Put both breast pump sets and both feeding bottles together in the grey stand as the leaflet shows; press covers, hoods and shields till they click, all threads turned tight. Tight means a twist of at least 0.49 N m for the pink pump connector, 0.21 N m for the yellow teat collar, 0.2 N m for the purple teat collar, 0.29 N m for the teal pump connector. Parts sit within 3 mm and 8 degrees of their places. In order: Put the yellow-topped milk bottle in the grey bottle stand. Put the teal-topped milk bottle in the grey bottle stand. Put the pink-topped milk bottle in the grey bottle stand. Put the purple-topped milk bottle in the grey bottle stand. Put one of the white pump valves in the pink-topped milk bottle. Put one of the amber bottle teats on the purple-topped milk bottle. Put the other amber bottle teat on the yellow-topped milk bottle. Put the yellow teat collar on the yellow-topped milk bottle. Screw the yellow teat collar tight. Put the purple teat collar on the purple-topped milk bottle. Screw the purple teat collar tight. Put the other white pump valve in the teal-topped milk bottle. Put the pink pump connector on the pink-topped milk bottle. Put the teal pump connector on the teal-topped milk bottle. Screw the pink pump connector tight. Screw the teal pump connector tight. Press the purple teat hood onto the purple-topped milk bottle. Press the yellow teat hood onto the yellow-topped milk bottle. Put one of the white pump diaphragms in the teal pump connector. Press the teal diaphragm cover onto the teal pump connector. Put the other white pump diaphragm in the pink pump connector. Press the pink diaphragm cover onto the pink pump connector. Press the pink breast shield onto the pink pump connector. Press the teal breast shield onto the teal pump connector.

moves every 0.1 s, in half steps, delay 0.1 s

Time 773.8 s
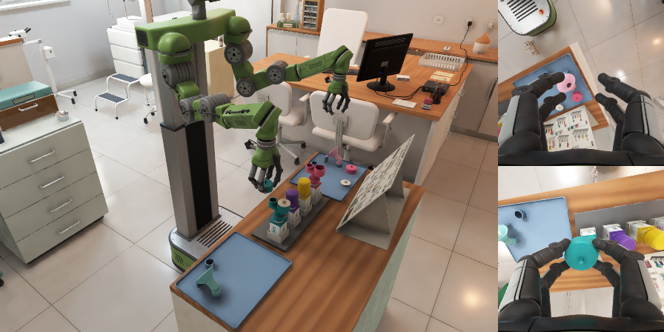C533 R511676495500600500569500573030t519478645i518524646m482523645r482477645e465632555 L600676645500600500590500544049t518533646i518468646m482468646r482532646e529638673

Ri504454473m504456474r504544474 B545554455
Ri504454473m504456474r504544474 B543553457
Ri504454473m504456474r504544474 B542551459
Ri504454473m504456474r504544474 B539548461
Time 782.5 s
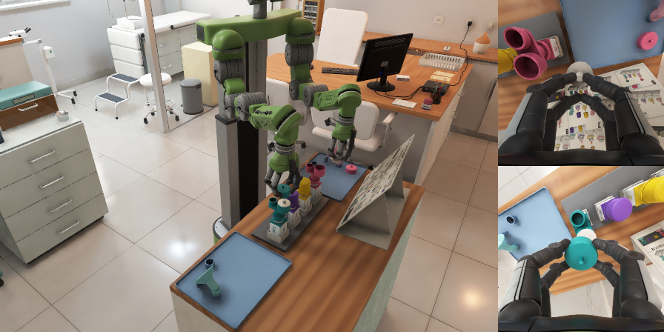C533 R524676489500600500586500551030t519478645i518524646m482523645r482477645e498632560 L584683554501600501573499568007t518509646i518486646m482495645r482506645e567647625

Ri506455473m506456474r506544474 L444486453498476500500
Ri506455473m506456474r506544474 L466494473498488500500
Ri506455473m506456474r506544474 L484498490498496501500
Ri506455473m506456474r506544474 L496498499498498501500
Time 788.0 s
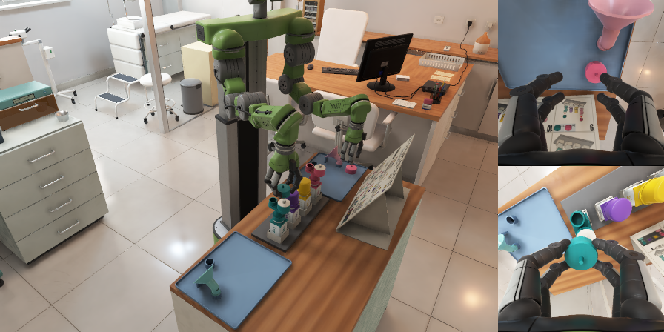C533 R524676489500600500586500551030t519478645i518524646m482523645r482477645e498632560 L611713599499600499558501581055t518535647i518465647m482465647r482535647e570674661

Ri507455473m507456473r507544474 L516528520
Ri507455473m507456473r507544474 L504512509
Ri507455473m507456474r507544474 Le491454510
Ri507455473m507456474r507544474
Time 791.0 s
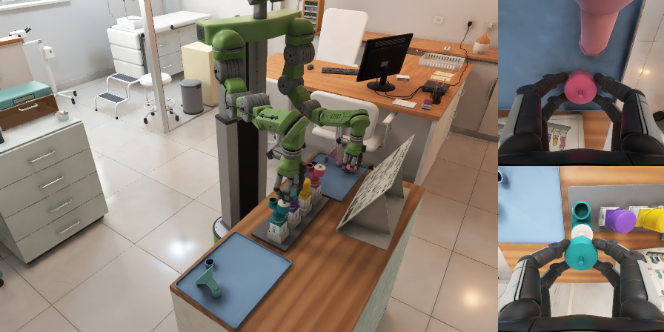C533 R529680489500600500557500582030t519478645i518524646m482523645r482477645e501633559 L614731604501600500558500581037t518526647i518473647m482473647r482525647e568684665

Ri508455473m508456474r508544474 Lt500475490i500533485m500535485r500467485
Ri508455473m508456473r508544474 Lt500464482i500547472m500548472r500453472
Ri508455473m508456473r508544474
Ri508455473m508456473r508544474 Lt499467483i500545474
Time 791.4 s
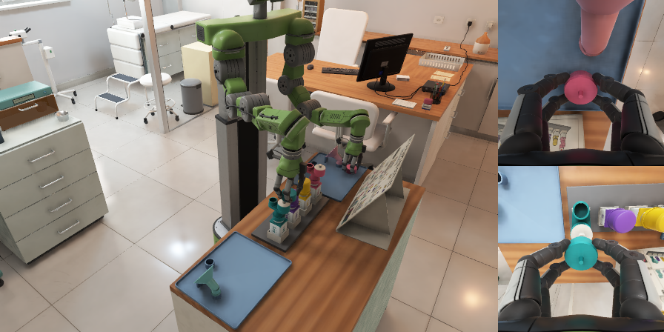C533 R529680489500600500558500581030t519478645i518524646m482523645r482477645e501633559 L614731604501600500558500581031t519523646i518476646m482476646r482522646e568684665

Ri508455473m508456474r508544474 L500492502t499468484m500545474
Ri508455473m508456474r508544474 L500478502
Ri508455473m508456473r508544474 L497458497
Ri508455473m508456473r508544474 L487432486
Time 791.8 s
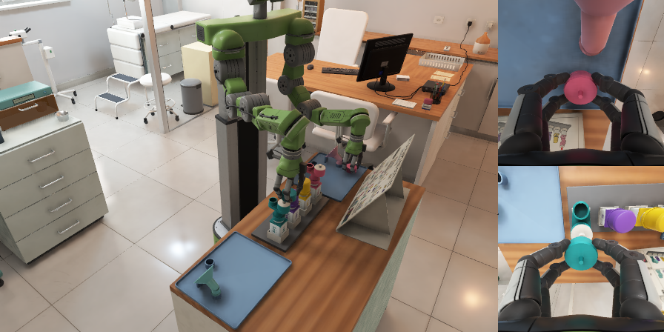C533 R529680489500600500558500581030t519478645i518524646m482523645r482477645e501633559 L614729604501600499558500581030t520522645i518476645m482477646r482522646e568683665

Ri508455473m508456473r508544474 L473418468
Ri508455473m508456474r508544474 L455418441
Ri508455473m508456474r508544474 L439428421
Ri508455473m508456473r508544474 L431434413
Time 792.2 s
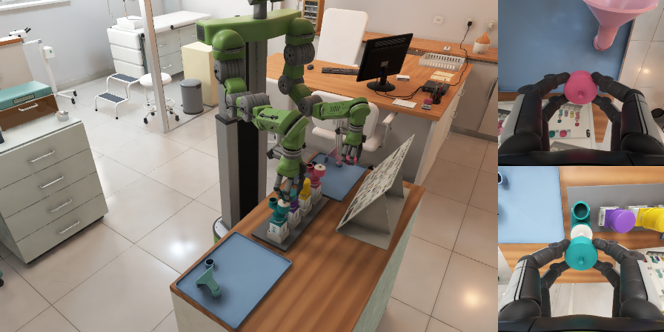C533 R529680489500600500558500581030t519478645i518524646m482523645r482477645e501633559 L609714597501600499558500581029t520522645i518476645m482477646r482522646e569675660

Ri508455473m508456473r508544474 L429434412
Ri508455473m508456473r508544474 L431434413
Ri508455473m508456473r508544474 L431434413
Ri508455473m508456473r508544474 L431434415
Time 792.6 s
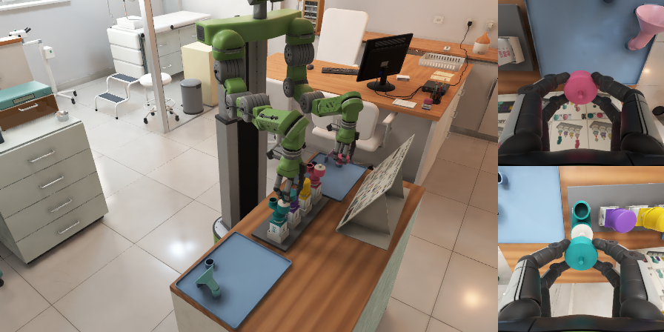C533 R529680489500600500558500581030t519478645i518524646m482523645r482477645e501633559 L594700578501600500558499581029t520522645i518476645m482477646r482522646e568664646

Ri508455473m508456473r508544474 L431436415
Ri508455473m508456473r508544474 L431434413
Ri508455473m508456473r508544474 L436438418
Ri508455473m508456473r508544474 L442448428
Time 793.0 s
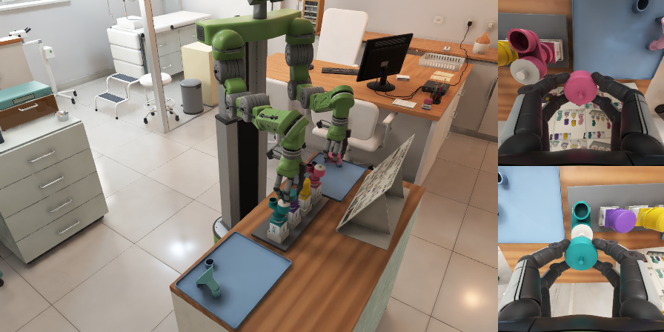C533 R529680489500600500558500581030t519478645i518524646m482523645r482477645e501633559 L580687559501600501558499581029t520522645i518476645m482477646r482522646e565651629

Ri508455473m508456473r508544474 L452466443
Ri508455473m508456473r508544474 L468486461
Ri508455473m508456473r508544474 L484500480
Ri508455473m508456473r508544474 Lt498469484i501545474m501545474r501456473
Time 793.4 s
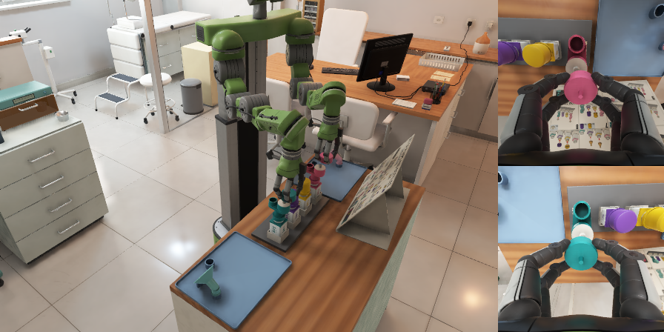C533 R529680488500600500558500581030t519478645i518524646m482523645r482477645e501633559 L569679545501600501558499581029t520522645i518476645m482477646r482522646e561644617

Ri508455473m508456473r508544474 Li501545474m501545474r501456473
Ri508455473m508456473r508544474 L503500505498498500500i501545474m501545474r501456473
Ri508455473m508456473r508544474 Li502545474m501545474r501456473
Ri508455473m508456473r508544474 L499500504498500500500i502545474m502545474r502456473
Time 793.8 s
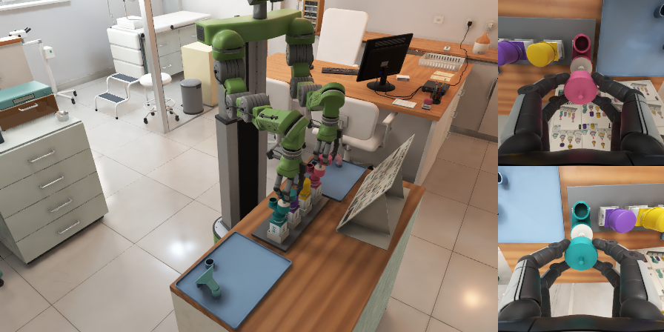C533 R529680489500600500558500581030t519478645i518524646m482523645r482477645e501633559 L568680544501600500558500582029t520522645i518476645m482477646r482522646e561645616

Ri508455473m508456473r508544474 Li502545474m502545474r502456473e500460510
Ri508455473m508456473r508544474 Li502545474m502545474r502456473
Ri508455473m508456473r508544474 Li502545475m502545474r502456473e500454508
Ri508455473m508456473r508544474 Li502545475m502545474r502456473e500454508
R502496507i508455473m508456473r508544474 L503496505i502545474m502545474r502456473
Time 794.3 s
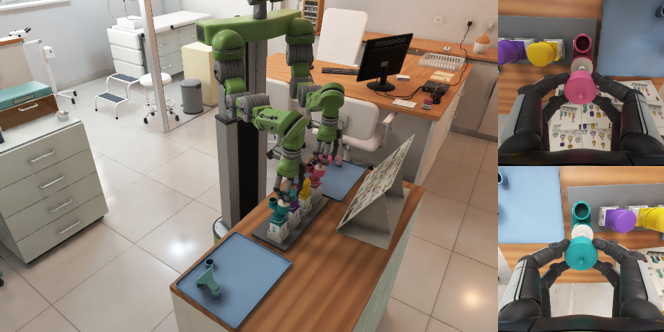C533 R529680489500600500558500581030t519478645i518524646m482523645r482477645e501633559 L568680544501600499558500582029t520522645i518476645m482477646r482522646e560645616

R502496509i508455473m508456473r508544474 L502496507t498469485i502545475m502545474r502456473
Ri508455473m508456473r508544474 Li502545475m502545474r502456473
Ri508455473m508456473r508544474 Li502545475m502545474r502456473e500456508
Ri508455473m508456473r508544474 Li502545475m502545474r502456473
